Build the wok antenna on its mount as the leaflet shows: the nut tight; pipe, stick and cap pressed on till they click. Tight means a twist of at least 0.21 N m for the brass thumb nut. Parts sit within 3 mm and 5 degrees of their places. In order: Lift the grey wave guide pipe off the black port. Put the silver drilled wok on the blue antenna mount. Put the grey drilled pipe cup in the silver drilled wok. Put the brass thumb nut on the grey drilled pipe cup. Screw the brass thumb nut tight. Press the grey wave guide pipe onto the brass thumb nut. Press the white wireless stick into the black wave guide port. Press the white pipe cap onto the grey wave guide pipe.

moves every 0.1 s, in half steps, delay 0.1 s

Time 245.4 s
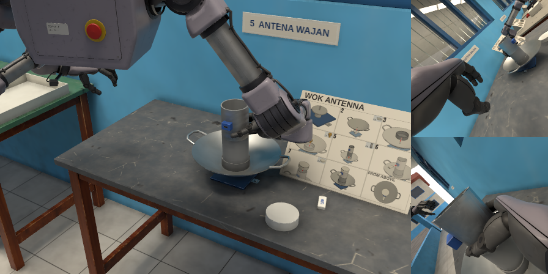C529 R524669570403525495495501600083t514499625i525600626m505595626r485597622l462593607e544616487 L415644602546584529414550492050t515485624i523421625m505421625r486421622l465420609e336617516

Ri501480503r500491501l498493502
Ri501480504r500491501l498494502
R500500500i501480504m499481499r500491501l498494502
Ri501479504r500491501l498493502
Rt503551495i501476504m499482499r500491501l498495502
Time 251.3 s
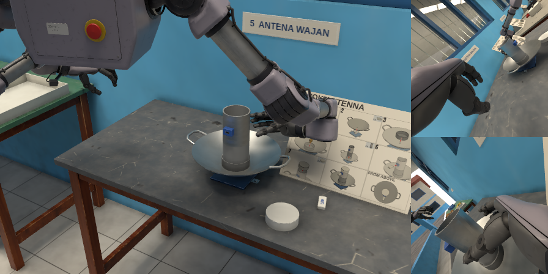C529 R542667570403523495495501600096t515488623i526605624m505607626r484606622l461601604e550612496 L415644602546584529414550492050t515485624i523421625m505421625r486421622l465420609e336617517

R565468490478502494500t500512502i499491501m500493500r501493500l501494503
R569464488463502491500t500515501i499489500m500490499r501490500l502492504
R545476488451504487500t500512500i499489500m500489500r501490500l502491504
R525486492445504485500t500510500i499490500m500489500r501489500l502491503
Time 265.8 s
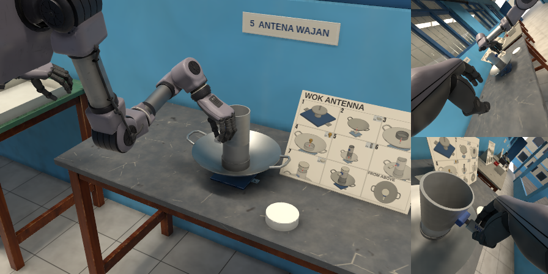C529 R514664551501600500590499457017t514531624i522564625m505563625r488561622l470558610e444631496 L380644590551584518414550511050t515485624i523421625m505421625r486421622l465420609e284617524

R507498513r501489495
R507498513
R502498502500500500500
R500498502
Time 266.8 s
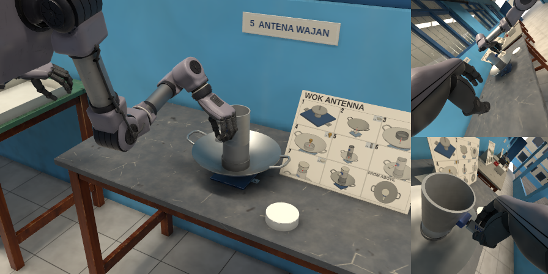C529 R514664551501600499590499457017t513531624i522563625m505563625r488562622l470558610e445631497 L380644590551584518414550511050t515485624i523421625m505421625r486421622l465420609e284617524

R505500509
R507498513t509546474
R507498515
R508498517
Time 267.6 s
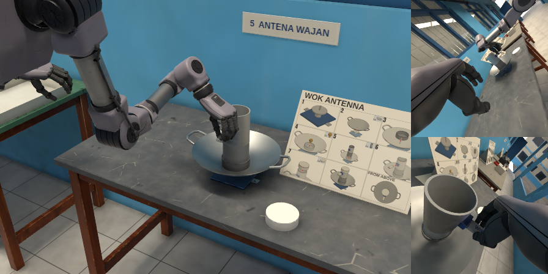C529 R515665553500600499590500456017t513531624i522563625m505563625r488562622l470558610e446630499 L379644590551584518414550511050t515485624i523421625m505421625r486421622l465420609e284617524

hold
hold
hold
hold
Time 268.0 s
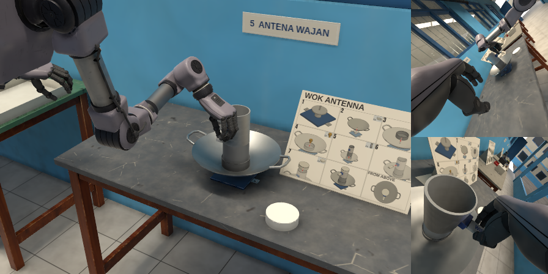C529 R515664553500600500590500456017t513531624i522563625m505563625r488562622l470558610e446630498 L380644590551584518414550511050t515485624i523421625m505421625r486421622l465420609e284617524

hold
R502498502
R500498500
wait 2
Rt505537483i498479491m500488495r500494498
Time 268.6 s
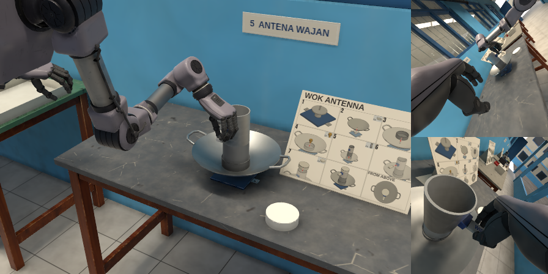C529 R515664552500600500590500457018t513530624i522564625m505563626r488562622l470558610e445631497 L380644591551584518414550511050t515485624i523421625m505421625r486421622l465420609e284617524

Rt501514496i499492498m500496499r500498499
Rt500499500i500501500m500501500r500501500
Rl500501500
Ri500501500r500501500l500502500
Rt500500499i500501500m500501500r500501500
R498492498t500498500i500503500m500503500r500503500l499504500
R497482494t501494500i501507500m500507500r499507500l498507500
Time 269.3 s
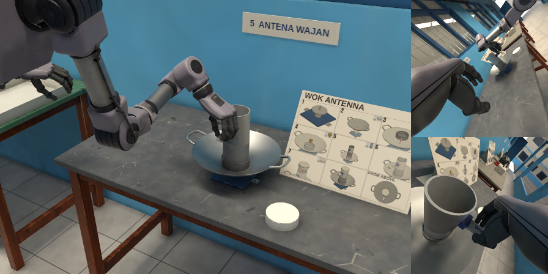C529 R515664552500600500590500457023t513528624i522566626m505565626r488564622l469560610e445631497 L380644591551584518414550511050t515485624i523421625m505421625r486421622l465420609e284617524

R497468486t502491500i501509499m500509499r499509500l497513500
R500460480502500498500t502490501i501510500m500510500r499510500l497513500
R499470484t501490500i501510500m500510500r499510500l497513500
Rt500490500i501510500m500511500r499511500l498510500
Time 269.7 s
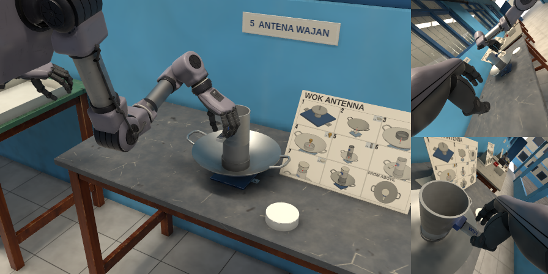C529 R514657550501600501590499457043t515518624i523576625m505575625r487574622l466574610e445631495 L380644591551584518414550511050t515485624i523421625m505421625r486421622l465420609e284617524

Rt500490500i501511500m500511500r499511500l498511500
Rt500489500i501511500m500511500r499511500l498511499
Rt500489500i501511500m500511500r499511500l498510498
Rt500488500i501511500m500511500r499511500l498509497
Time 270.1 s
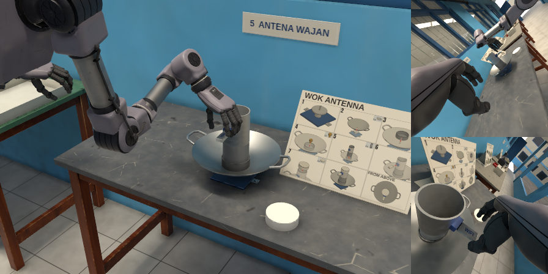C529 R514657549501600501590499457068t515506624i524590626m505589626r486588622l463588609e445631495 L380644591551584518414550511050t515485624i523421625m505421625r486421622l465420609e284617524

R509498489502498500500t500488500i501511500m500511500r499511499l498509496
R534494457508494499500t500489499i501510499m500511500r499511499l498509496
R559498425514492495500t500491499m500509500r499509500l498507496
R568518414517492494500r499506500
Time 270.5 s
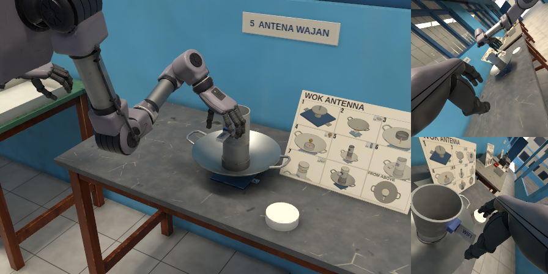C529 R518657544502600505591500459096t515492624i526604625m505603626r484602622l461598606e452632484 L380644591551584518414550511050t515485624i523421625m505421625r486421622l465420609e284617524

R566542418517492494500
R559560427517492494500
R557570431517492494500
R557578431515494493500
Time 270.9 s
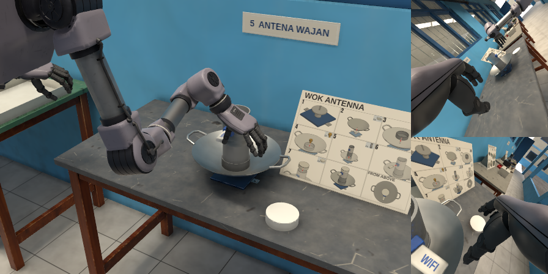C529 R532666528506598517594500465096t515488623i526605625m505606626r484606622l461599605e463626457 L380644591551584518414550511050t515485624i523421625m505421625r486421622l465420609e284617524

R556580433514494495500
R556580435516494495500
R558578435515494493500
R560580437513494493500
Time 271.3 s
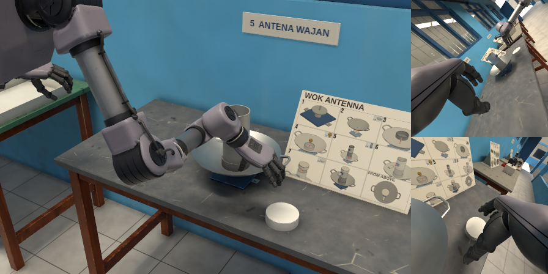C529 R543681515508596527595501469096t515488623i526605625m505606626r484606622l461599605e469619443 L380644591551584518414550511050t515485624i523421625m505421625r486421622l465420609e284617524

R555578447511496495500
R544562464
R530542481
R517524492
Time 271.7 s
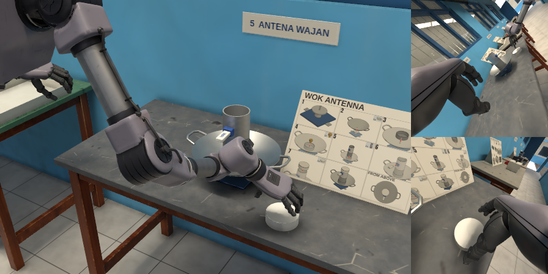C529 R554695506509594533596500472096t515488623i526605625m505606626r484606622l461599605e471619445 L380644591551584518414550511050t515485624i523421625m505421625r486421622l465420609e284617524

R506510497
hold
hold
hold
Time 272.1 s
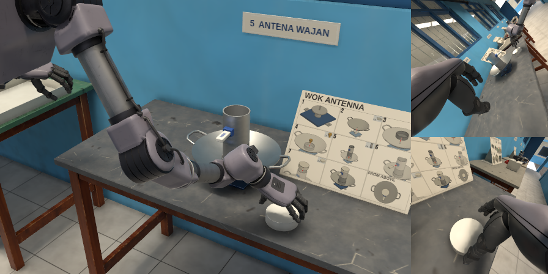C529 R555697505510594533596500472096t515488623i526605625m505606626r484606622l461599605e471619446 L380644591551584518414550511050t515485624i523421625m505421625r486421622l465420609e284617524

R503532510
R506562521
R502564526
R502542518
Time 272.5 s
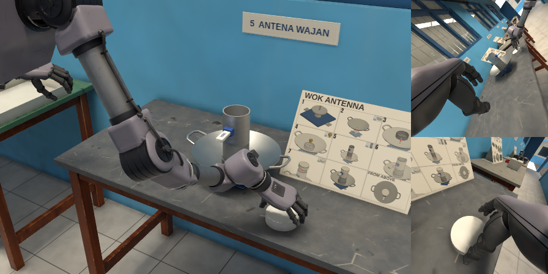C529 R556705508509594533596500472096t515488623i526605625m505606626r484606622l461599605e470624456 L380644591551584518414550511050t515485624i523421625m505421625r486421622l465420609e284617524

R503526506
R502514504
R500508504
hold
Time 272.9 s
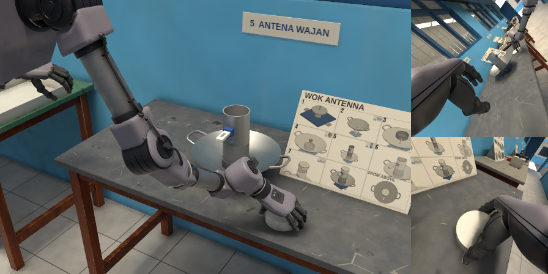C529 R556710510510594533596500472096t515488623i526605624m505606626r484606622l461599605e470625461 L380644591551584518414550511050t515485624i523421625m505421625r486421622l465420609e284617524

hold
hold
R500500498500498500500t500508502m500496500r500496500l501496502
Rt500510502m500495500r500495500l501495503
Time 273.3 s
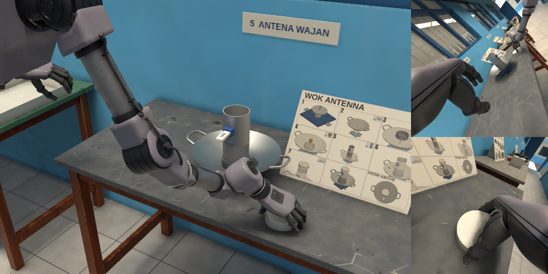C529 R556710510510594533596500472096t515489623i526606624m505606626r484605622l461598605e470625461 L380644591551584518414550511050t515485624i523421625m505421625r486421622l465420609e284617524

R500500500500500500500t500509501r500495500l501495502
Rt500501500m500496499r500495500l501496502
Rt501511502i500493502m500497500r500498500l499504499
Rt501524503i499487504m500494501
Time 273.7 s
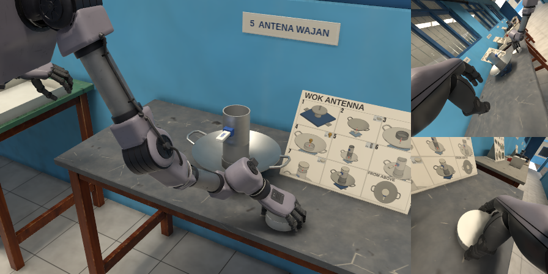C529 R556710510510594533596500472096t515493624i526605624m505602625r485599622l462593607e470625461 L380644591551584518414550511050t515485624i523421625m505421625r486421622l465420609e284617524

Rt502537502i499482504m500492501
Rt501534501i499483504m500490501
Ri499480505m500487501r500499500l500501500
R500502498m500486501
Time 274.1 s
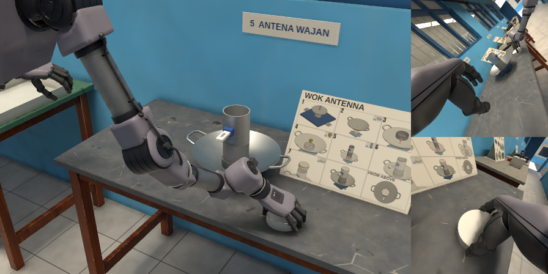C529 R556710510510594533596500472092t514498625i526606624m505604625r485599622l462596606e470625461 L380644591551584518414550511050t515485624i523421625m505421625r486421622l465420609e284617524

R500500498t503531500i498479505
R500494498
R500482498
R500464500
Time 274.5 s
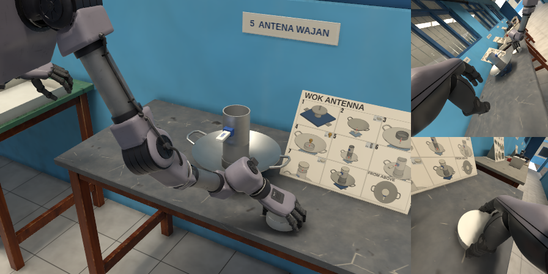C529 R556709510510594533596500472092t514496625i526605625m505603626r485598622l462596606e470624459 L380644591551584518414550511050t515485624i523421625m505421625r486421622l465420609e284617524

R500446502
R497424510500498500500
R490408519500496500500
R483404533500494500500
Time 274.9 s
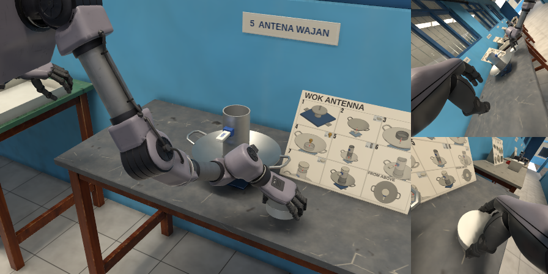C529 R556694511510594533596499473092t514496625i526605625m505603626r485598622l462596606e472620449 L380644591551584518414550511050t515485624i523421625m505421625r486421622l465420609e284617524

R478406542500492502500t504533500i498481504m500488500
R475408550500490502500
R477408552500490500500
R475410550500490500500
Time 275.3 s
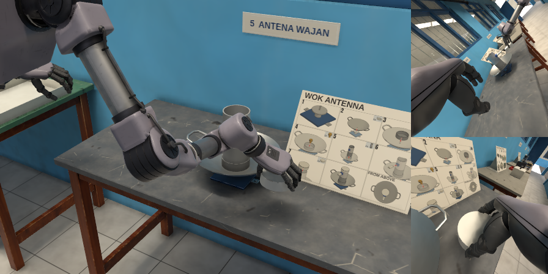C529 R551676520508594533598500478092t514496625i526603625m505603626r485598622l462596606e475616444 L380644591551584518414550511050t515485624i523421625m505421625r486421622l465420609e284617524

R475408552502490500500
R477410550502492500500t504534500i499484503
R477412550500492500500
R475412552500490502500
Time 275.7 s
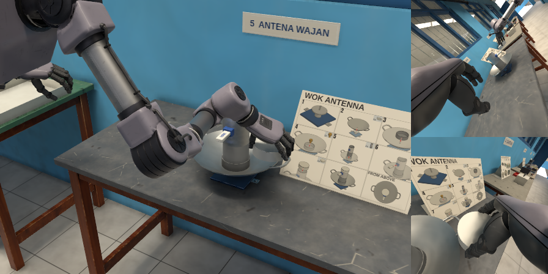C529 R545657531506594534599500484091t515496625i526603625m505603626r485598622l462596606e479614445 L380644591551584518414550511050t515485624i523421625m505421625r486421622l465420609e284617524

R473416556500490502500
R468428565500488500500
R461448577500486500500
R456472588500484500500
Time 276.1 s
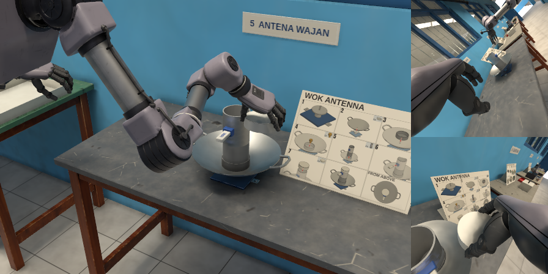C529 R539643544503594534600500492091t515496625i526602625m505603626r485598622l462596606e478619456 L380644591551584518414550511050t515485624i523421625m505421625r486421622l465420609e284617524

R453488594500484500500
R451498594500484500500
R454500590500484500500
R463502573500488500500
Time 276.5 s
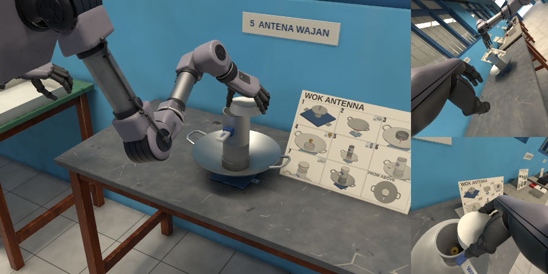C529 R529641562499594534600500504091t515496625i526602625m505603626r485598622l462596606e465628480 L380644591551584518414550511050t515485624i523421625m505421625r486421622l465420609e284617524

R473502552500490500500
R485500529t502534500i499485503
hold
R500500502502500500500
